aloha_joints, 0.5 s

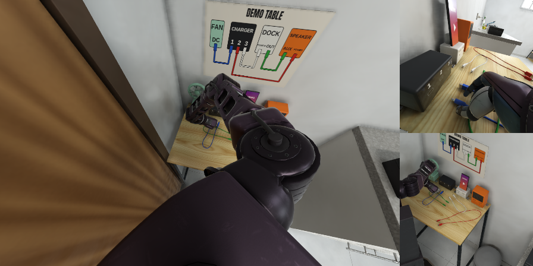R joints 67 38 -133 63 -104 71 26, 395 -422 870, 24 -40 -88, -89 -46 -3, 13, tips 13 21 105, 13 57 105, 5 37 62, -8 34 55, -18 33 50. Torso joints 857. Base. Head -42 60. Camera 100 -48 1561, 37 -33 -87, -67 -74 0
[1.162, 0.656, -2.329, 1.100, -1.807, 1.234, 0.458, 0.16, 0.013, 0.021, 0.105, 0.013, 0.057, 0.105, 0.005, 0.037, 0.062, -0.008, 0.034, 0.055, -0.018, 0.033, 0.050, 0.857, 0.000, 0.000, 0.000, -0.741, 1.052]

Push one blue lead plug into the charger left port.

[1.137, 0.640, -2.323, 1.062, -1.802, 1.220, 0.447, 0.15, 0.012, 0.022, 0.104, 0.012, 0.058, 0.105, 0.005, 0.036, 0.062, -0.008, 0.034, 0.055, -0.018, 0.033, 0.050, 0.857, 0.000, 0.000, 0.000, -0.739, 1.051]
